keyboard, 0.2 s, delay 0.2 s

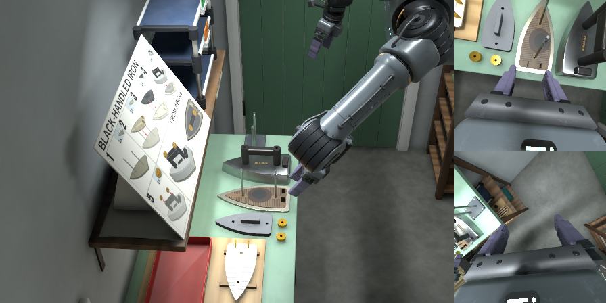R 247 1157 1823, -27 96 3, 55 13 83, 94. L 122 1295 1315, -55 84 7, 13 0 99, 56. Base. Camera 2178, -4 66 75, 100 6 0

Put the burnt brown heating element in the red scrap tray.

L> d1 w1
